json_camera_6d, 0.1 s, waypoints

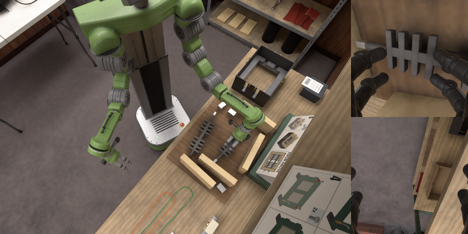R -317 224 1162, 3 39 92, 90 39 -20, 126, tips 18 -74 147, 18 74 147, -18 74 147, -18 -74 147. L 320 156 1258, -28 63 73, 67 -41 61, 55, tips 18 36 147, 18 -36 147, -18 -36 147, -18 36 147. Base. Camera 1305, -3 -40 -92
{"right": {"position": [-0.317, 0.224, 1.162], "rotation": [0.438, -0.831, 0.343, 0.898, 0.392, -0.198], "gripper": 0.126, "thumb": [0.018, -0.074, 0.147], "index": [0.018, 0.074, 0.147], "middle": [-0.018, 0.074, 0.147], "ring": [-0.018, -0.074, 0.147]}, "left": {"position": [0.320, 0.156, 1.258], "rotation": [-0.685, -0.661, 0.308, 0.673, -0.411, 0.615], "gripper": 0.055, "thumb": [0.018, 0.036, 0.147], "index": [0.018, -0.036, 0.147], "middle": [-0.018, -0.036, 0.147], "ring": [-0.018, 0.036, 0.147]}, "base": [0.000, 0.000, 0.000]}

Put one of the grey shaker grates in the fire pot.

{"right": {"position": [-0.317, 0.224, 1.162], "rotation": [0.438, -0.831, 0.342, 0.898, 0.392, -0.197], "gripper": 0.126, "thumb": [0.018, -0.074, 0.147], "index": [0.018, 0.074, 0.147], "middle": [-0.018, 0.074, 0.147], "ring": [-0.018, -0.074, 0.147]}, "left": {"position": [0.320, 0.162, 1.272], "rotation": [-0.688, -0.658, 0.304, 0.672, -0.421, 0.610], "gripper": 0.056, "thumb": [0.018, 0.036, 0.147], "index": [0.018, -0.036, 0.147], "middle": [-0.018, -0.036, 0.147], "ring": [-0.018, 0.036, 0.147]}, "base": [0.000, 0.000, 0.000]}
